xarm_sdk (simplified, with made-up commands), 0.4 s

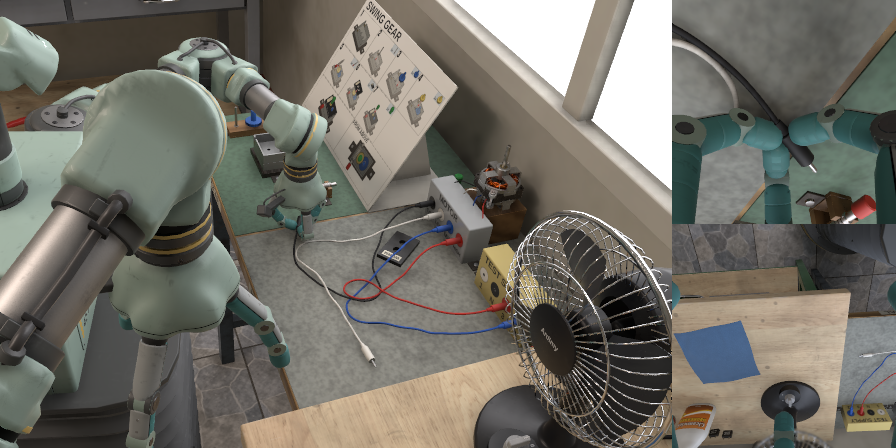R 258 -300 396, -1 0 -100, 34 94 0, 142, tips 0 -82 147, 71 41 147, -71 41 147. L 412 327 6, 3 10 -99, -95 31 0, 5, tips 0 12 131, 6 -6 131, -4 -9 131. Camera 314 -678 881, 13 75 -65, 99 -11 7
right.set_servo_cartesian([258.4, -300.3, 396.4, -179.9, -0.4, 160.0])
right.set_gripper_position(850)
right.move_thumb(0.0, -81.8, 146.7)
right.move_index(70.7, 40.8, 146.7)
right.move_middle(-70.7, 40.8, 146.7)
left.set_servo_cartesian([411.5, 326.7, 5.9, 179.9, 6.1, -108.0])
left.set_gripper_position(28)
left.move_thumb(0.0, 12.5, 131.0)
left.move_index(6.4, -6.3, 130.9)
left.move_middle(-4.2, -8.6, 130.5)

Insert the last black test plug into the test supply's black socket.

right.set_servo_cartesian([258.1, -300.4, 396.4, -180.0, -0.5, 160.0])
left.set_servo_cartesian([411.6, 326.4, 30.3, 179.9, 6.2, -108.0])
left.set_gripper_position(32)
left.move_thumb(0.0, -4.5, 119.0)
left.move_index(-12.2, 7.2, 111.6)
left.move_middle(11.5, 6.4, 112.1)
